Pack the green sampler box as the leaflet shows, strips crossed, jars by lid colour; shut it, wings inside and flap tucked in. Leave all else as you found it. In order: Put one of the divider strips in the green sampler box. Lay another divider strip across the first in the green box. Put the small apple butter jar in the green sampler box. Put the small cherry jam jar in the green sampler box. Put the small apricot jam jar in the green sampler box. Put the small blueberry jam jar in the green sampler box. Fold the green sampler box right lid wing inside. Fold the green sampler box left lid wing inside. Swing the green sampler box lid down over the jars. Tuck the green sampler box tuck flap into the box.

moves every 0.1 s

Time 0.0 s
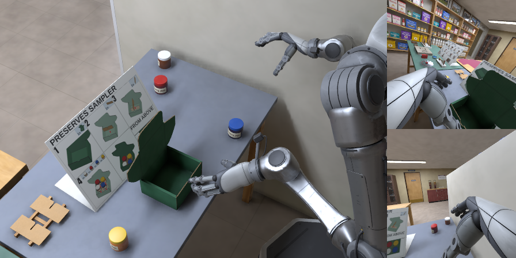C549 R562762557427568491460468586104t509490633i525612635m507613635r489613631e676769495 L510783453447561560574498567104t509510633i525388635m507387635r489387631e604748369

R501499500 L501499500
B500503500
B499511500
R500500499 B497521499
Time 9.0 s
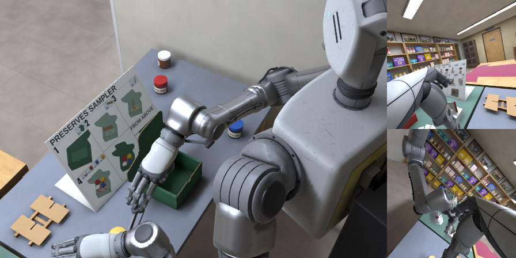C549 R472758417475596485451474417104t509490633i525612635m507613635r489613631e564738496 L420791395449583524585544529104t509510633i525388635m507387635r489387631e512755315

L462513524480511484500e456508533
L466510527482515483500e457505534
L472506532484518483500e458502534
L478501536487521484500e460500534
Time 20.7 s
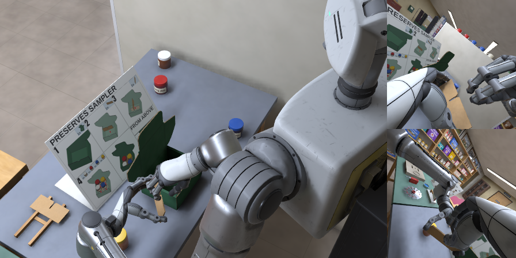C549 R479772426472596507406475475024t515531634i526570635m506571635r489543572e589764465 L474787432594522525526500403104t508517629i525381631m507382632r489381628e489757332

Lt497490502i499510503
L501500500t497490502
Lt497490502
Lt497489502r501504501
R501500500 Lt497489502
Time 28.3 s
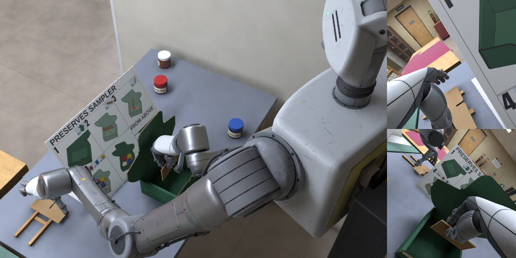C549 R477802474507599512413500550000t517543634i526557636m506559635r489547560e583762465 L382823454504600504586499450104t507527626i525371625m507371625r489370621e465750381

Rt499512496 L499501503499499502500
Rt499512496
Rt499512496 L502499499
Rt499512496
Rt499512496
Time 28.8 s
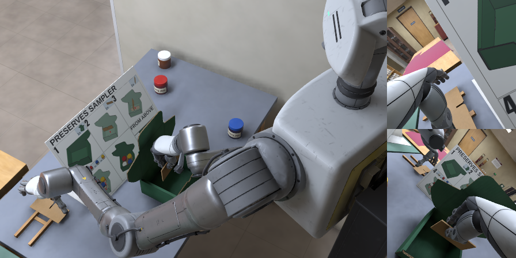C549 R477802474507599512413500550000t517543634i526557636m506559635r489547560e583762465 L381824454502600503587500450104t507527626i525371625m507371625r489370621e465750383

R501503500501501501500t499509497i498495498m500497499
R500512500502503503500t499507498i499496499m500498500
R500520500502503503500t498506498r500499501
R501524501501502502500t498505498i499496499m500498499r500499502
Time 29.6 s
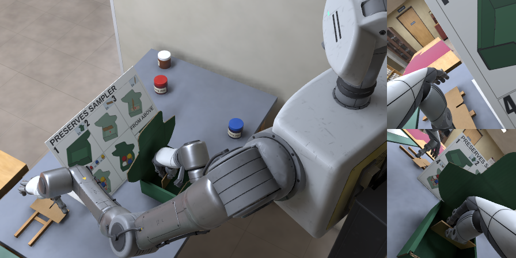C549 R477819474504599514415496553000t517542635i526557636m507559635r489545564e584763462 L381824454502600503587500450104t507527626i525371625m507371625r489370621e466750383

R501522499t499504499e496496509
R502515500t499504499i500498500r500500502e496496510
R502508501t499504499e497497507
Rt499503499i499498499r500500501e497498504
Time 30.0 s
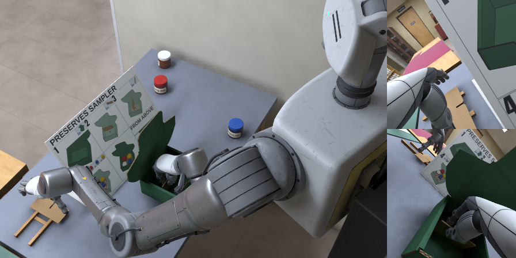C549 R477826474504599514415496553000t517542635i527558637m507559635r489544567e583762465 L381824454502600503587500450104t507527626i525371625m507371625r489370621e466750383

R502501500t499503499
Rt499503499
Rt499503499r500500501
Rt500502500i500499500
Rt500501500i500499500m500499500r500500499
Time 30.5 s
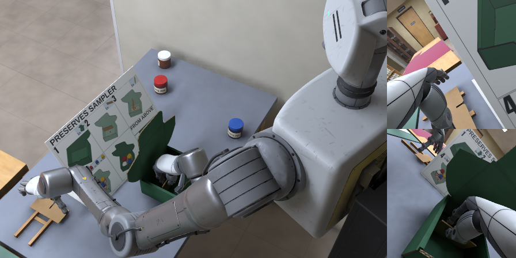C549 R477826474504599514415496553001t517542635i526558636m507559635r489544568e583762465 L381824454502600503587500450104t507527626i525371625m507371625r489370621e466750383

Rt500499500i500501500m500501500r500500499
hold
Rt500499500i500502500m500502500
Rt500499500i500502500m500502500
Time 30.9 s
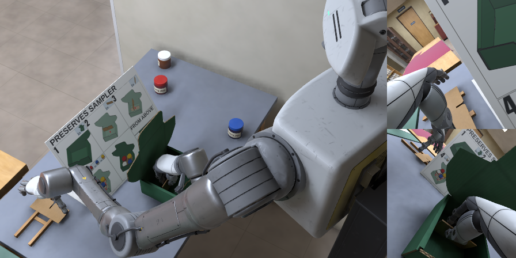C549 R477826474504599514415496553003t517540635i526559636m507561635r489544567e583762465 L381824454502600503587500450104t507527626i525371625m507371625r489370621e466750383

Rt499496500i500505500m500505500
Rt499495499i500506499m500505500r500500502
Rm500503500r500499503
Rt500499500i500502500r500499503
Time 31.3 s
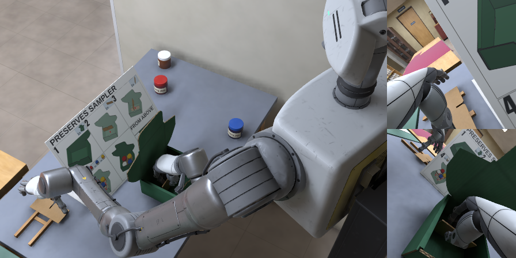C549 R477826474504599514415496553013t516536634i526565635m507566635r489543569e583762465 L381824454502600503587500450104t507527626i525371625m507371625r489370621e466750383

Rm500499500r500500502
hold
Rr500500501
hold
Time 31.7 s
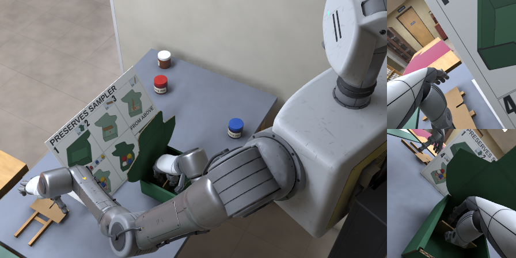C549 R477826474504599514415496553013t516536635i526565636m507565635r489543571e583762465 L381824454502600503587500450104t507527626i525371625m507371625r489370621e466750383

hold
R501489500t500498499i500502499m500502500
R501478500t499494499i500505499m500506500
R501469500i500505500
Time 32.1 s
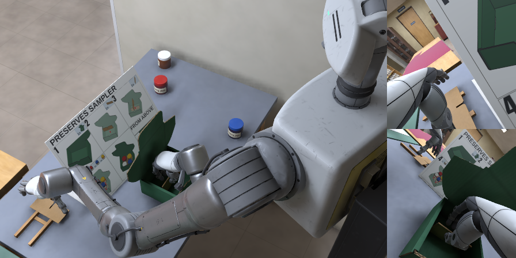C549 R477820474504599514415496553020t516533634i526568635m507569635r489543571e584762466 L381824454502600503587500450104t507527626i525371625m507371625r489370621e466750383

R501465498
R503460493501496500500e500498509
R504459487501492499500e502498512
R506466481501487499500
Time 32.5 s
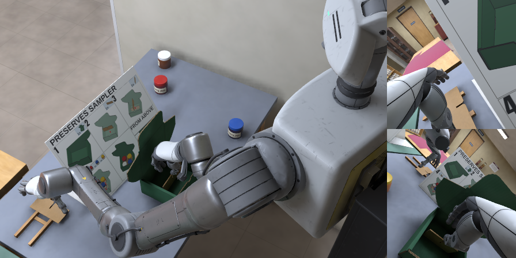C549 R478804470503599515411496546024t515530634i526570635m507571635r489543571e585762469 L381824454503600503587500450104t507527626i525371625m507371625r489370621e466750383

R507474475501483499500
R508478473501482499500
R507479472501482499500
R507480472501482499500
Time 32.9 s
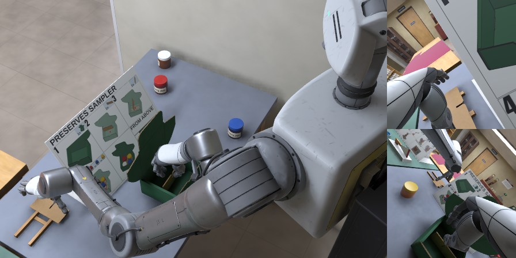C549 R480795459500598517402496521024t515530634i526570635m507571635r489543571e588762472 L381824454502600503587500450104t507527626i525371625m507371625r489370621e465750383

R507480472501482499500
R508480473501482499500e496493514
R508481473501482498500
R508480473501482498500
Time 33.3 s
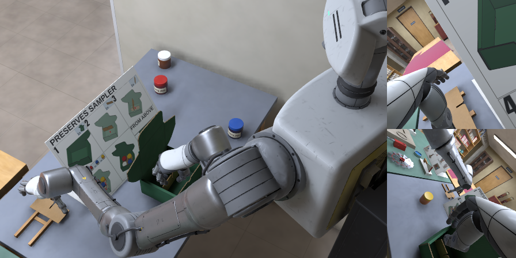C549 R483787448497598519400498495024t515530634i526570635m507571635r489543571e587760477 L381824454502600503587500450104t507527626i525371625m507371625r489370621e465750383

R508480473500482499500
R507480472500482499500
R507480472500482499500
R507479472501481499500
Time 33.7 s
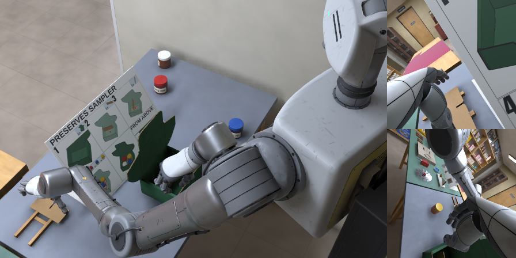C549 R486779436493598519405499469024t515530634i526570635m507571635r489543571e583757481 L381824454502600503587500450104t507527626i525371625m507371625r489370621e465750383

R508480474501482499500
R507483478500485499500
R505487482500489499500
R503493490500494499500
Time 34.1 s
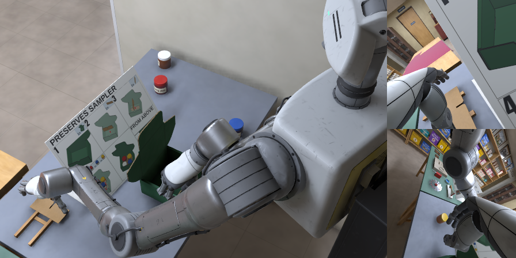C549 R488772428490598519413500451024t515530634i526570635m507571635r489543571e578753484 L381824454502600503587500450104t507527626i525371625m507371625r489370621e466750383

hold
R502499500
hold
L501500500
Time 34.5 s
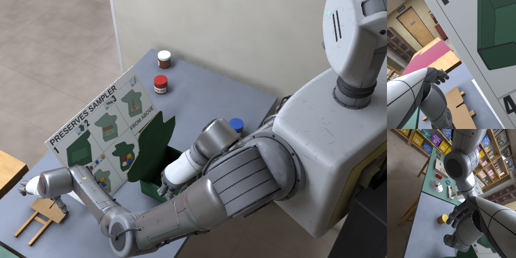C549 R488772428490598518413501450024t515530634i526570635m507571635r489543571e577753484 L381824454502600503587500450104t507527626i525371625m507371625r489370621e466750383

L501507499
L500514499
L500519498
L501519499
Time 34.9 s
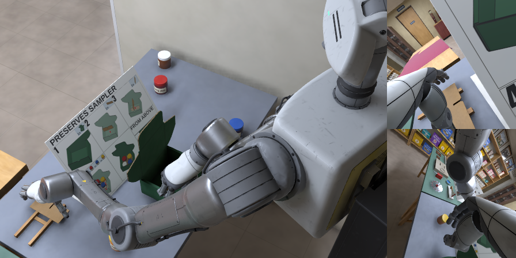C549 R488772428490598518413501450024t515530634i526570635m507571635r489543571e577753484 L381831454503600503587499450104t507527626i525371625m507371625r489370621e465749387

L502517499
L501512500
L501506500
hold
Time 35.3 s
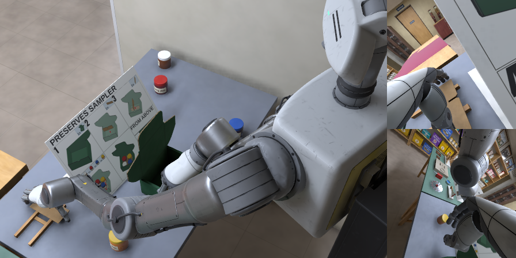C549 R488772428490598518413501450024t515530634i526570635m507571635r489543571e577753484 L381836454503600503587500450104t507527626i525371625m507371625r489370621e465747393

hold
hold
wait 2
L503497499
hold
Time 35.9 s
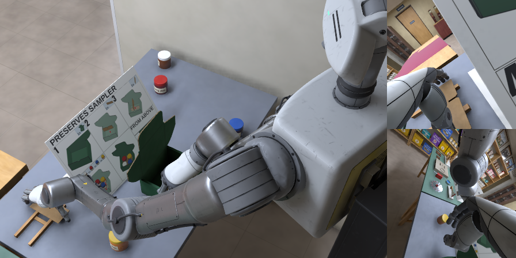C549 R488772428490598518413501450024t515530634i526570635m507571635r489543571e577753484 L381836454502600503587500450104t507527626i525371625m507371625r489370621e465747392

L502497499
hold
hold
Li500503502m500502502r500502501
Lt501496501i500506504m500505504r500506504
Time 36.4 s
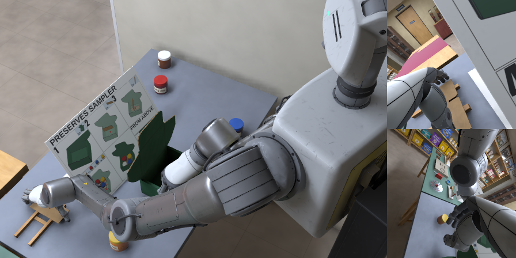C549 R488772428490598518413501450024t515530634i526570635m507571635r489543571e577753484 L381836454502600503587500450104t507527626i525373626m507373627r489372622e465747392

Lt501492502i500509506m500509506r500509506
Lt501490504i500505504m500506504r500504503
Lt501495501i500505503m500506503r500504503
Lt500501500i500504502r500504503
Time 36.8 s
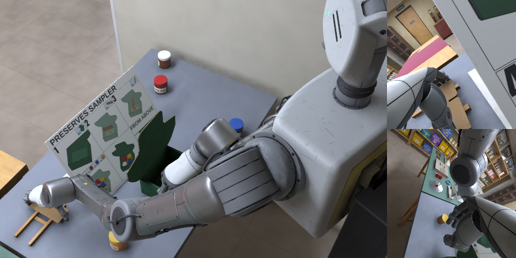C549 R488772428490598518413501450024t515530634i526570635m507571635r489543571e577753484 L381835454502600503587500450104t508519628i525380631m507381632r489379627e465747392

Lt499500500m500501500r500507504
Lt499493503i500505502m500501500
L502497499t500487504i499506502m500503500
L502488499t499487503
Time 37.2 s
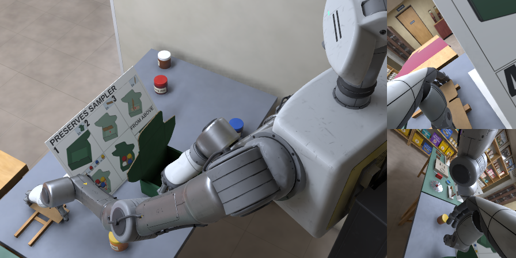C549 R488772428490598518413501450024t515530634i526570635m507571635r489543571e577753484 L381835454502600503587500450104t508519629i525381632m507383632r489382629e465748391

L502478499t500484503i500510503m500506502r500503501
L503468493499501502500t500486503i500511504r500504501
L505463486497501504500t499488502m500507502r500506501
L508464474494502506500t499489502
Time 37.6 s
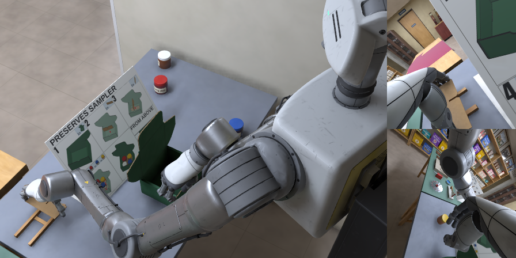C549 R488772428490598518413501450024t515530634i526570635m507571635r489543571e577753484 L382822450498600500586502449104t508516629i525380631m507383633r489381629e467751380

L510466464492503508500t499490502i499511504r500505501
L512469458491504509500t499491502m500506502r500504501
L513471458490504509500t499493501i499510503m500505501
L517475458489504510500t499494501i499509503m500504501r500502501
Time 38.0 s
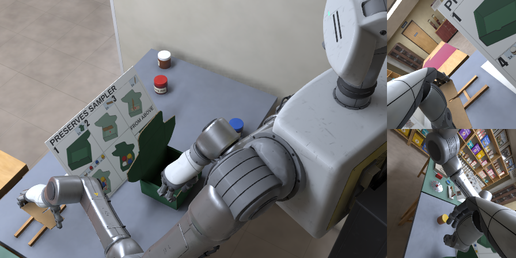C549 R488772427490598518413501450024t515530634i526570635m507571635r489543571e577753484 L386809432485598488583506444104t508517629i525381632m507383633r489382629e471755360

L522480460488504511500t499496501i500507503
L528488463487505512500t499495501r500503501
L532496467487505513500t499495501r500504501e522504466
L535503472487505513500t499496500i499506502m500503500r500503501e524505471
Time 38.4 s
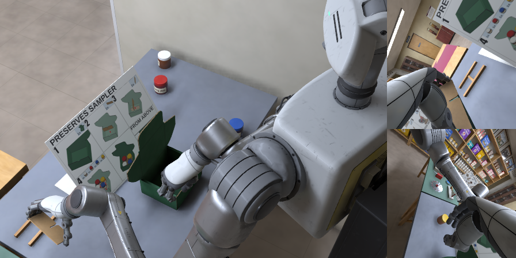C549 R488772428490598518413501450024t515530634i526570635m507571635r489543571e577753484 L397805417466590472577510437104t508518629i525380632m507383633r489382629e480757343

L536508475487504513500t499498500m500502500e527506476
L538512476487504513500t499498500i499505501
L539514477487505513500t499494502i500506502m500503501r500503501
L539514478487505512500t499489503i500507503m500504501r500503501
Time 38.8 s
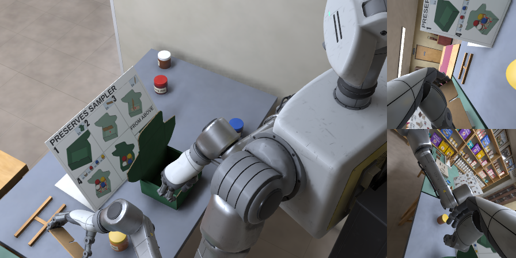C549 R488772428490598518413501450024t515530634i526570635m507571635r489543571e577753484 L412809406448576460571511431104t508518629i525381632m507383633r489382629e493759333

R500498499 L539514478487505512500t499486503i500509503m500505501r500504501
R495492495 L539515478487505513500t499489502m500505501e524500483
R488488489 L539514478487505513500t499494501i499508503m500504501r500504501e521498484
R478491480 L539512480487505513500t498496501i499507503e520499488
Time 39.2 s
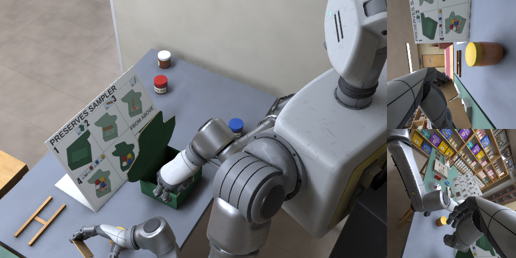C549 R484769424490598518413501450024t515530634i526570635m507571635r489543571e573752482 L428813397433556452564510424104t508517629i525380631m507382633r489381629e504759325

R470499474e468490483 L539508485487504513500t498497500i499507502m500503500r500504501e519500492
R468506473e466484490 L540501493487504513500t499497500i499506502r500503501
R470509475500499501500e466478497 L540494502487504512500t499497500r500502501
R477506481e471478502 L539485513488504511500t499495501i500505502r500503501
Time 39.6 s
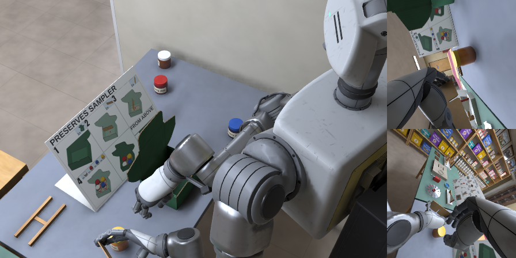C549 R471772413491598519413501450024t515530634i526570635m507571635r489543571e559745477 L443812396422534448557507418104t508518628i525381632m507383633r489382629e512760324

R485502487e477481503 L537476522489504511500t498491503i500508503m500504501r500504501
R493500493e487488503 L534471529490503510500t498487503i500509503m500505501
L532470531491503509500t498488503
L529471530492503508500t498490502i499508503m500504501
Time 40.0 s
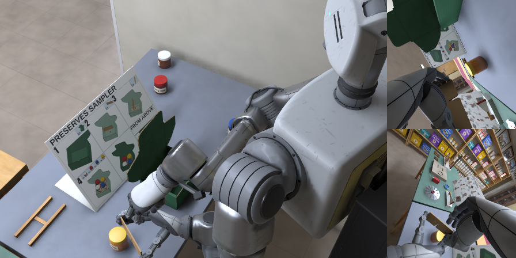C549 R468772411490598518414501450024t515530634i526570635m507571635r489543571e553740478 L457800408415515449552502415104t508517629i525381632m507383633r489382629e517763330

L526473527493502508500t498493501i499507502m500503500r500503501
L520479521494502506500t498495500i499506502
L514485515496501504500t498497500r500503501
L508492508498501503500t498495501i500507503m500504501r500505501
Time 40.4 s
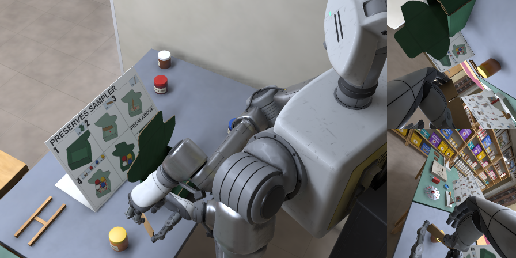C549 R468772411490598518414500450024t515530634i526570635m507571635r489543571e553740478 L464791416414505450550500413104t508517628i525380631m507383633r489382629e521766337

Lt498490502i500509503m500505501
Lt498487503i500510503m500505501
Lt498489502i499509503r500504501
Lt497490502
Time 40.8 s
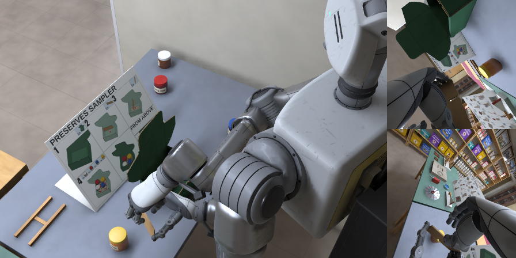C549 R468772411490598518414500450024t515530634i526570635m507571635r489543571e553740478 L464791416413504450550500413104t508516629i525380631m507383633r489381628e521766337

Lt497491502i499508503
Lt497492501
L501500500t497493501i500507503m500504501
Lt497494501r500504501
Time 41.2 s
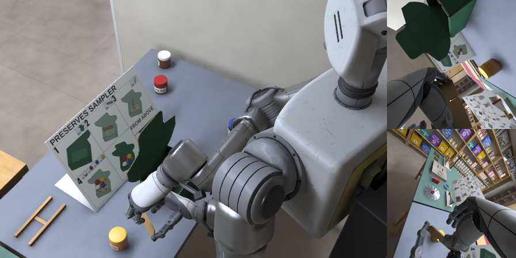C549 R468772411490598518414500450024t515530634i526570635m507571635r489543571e553740478 L464792417413504450550500413104t508516629i525380632m507382633r489381628e521766337

Lt497495501r500503501
Lt497496500i499507502m500503500r500502501
Lt497497500i499506502
R503503501499500503500e504501506 Lt497498500r500501500
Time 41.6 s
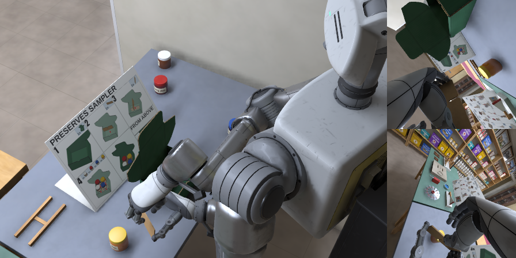C549 R468772411490598518414500450024t515530634i526570635m507571635r489543571e553740478 L464792417413504450550500413104t508518629i525380632m507383633r489381628e521766337

R504510503496501507500e512503514 Lt497495501i500506502r500503501
R505517505495501509500e519507515 L501499500t497491502i500508503m501504501
R505521504495500508500e521511508 Lt497490502
R503521501497499505500 Lt497491502m500504501r500503501
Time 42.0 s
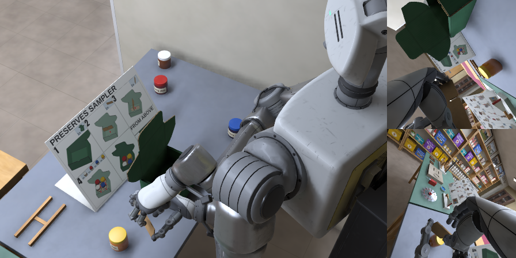C549 R469780412479597512414488451024t515530634i526570635m507571635r489543571e559743483 L464792417413504450550500413104t508517629i525380632m507382633r489381628e520766338

R501518499 Lt497493501r500504501
R500513499 Lt497494501i499508503m500504501
Lt497495500i499507502
R501500500 Lt497496500i499506502m500503501r500503501
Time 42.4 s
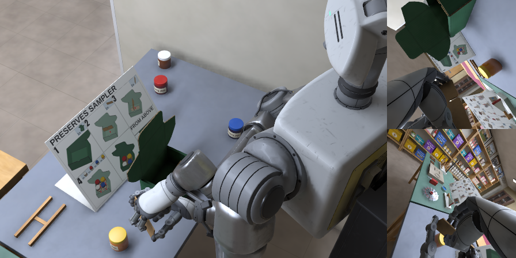C549 R468785412478597511414487450024t515530634i526570635m507571635r489543571e562745481 L464792416413504450550500413104t508517629i525381632m507383633r489382628e520766337

Lt497496500
Lt497493501i499507502m500503500r500503501
Rt500503500i500497500m500497500 Lt496489502i499509503m500505500r500504501
Rt501504500i500495500m500495500 Lt496488503
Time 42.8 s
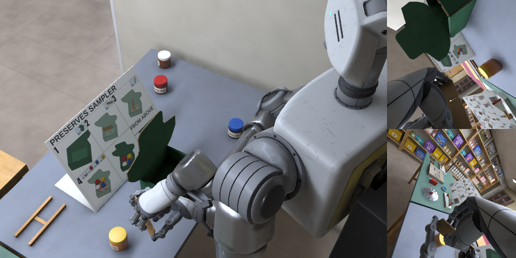C549 R468785412478597511414487450021t516532634i526569635m507569635r489543571e562745481 L464792417413504450550500413104t508517629i525380631m507383633r489382628e520766338

Lt496488502i500510503m500505501
Rt500503500i500495500m500495500 Lt496488502r500505502
Rt500503500i500495500m500495500 Lt496489502
Ri500495500m500495500 Lt496490502
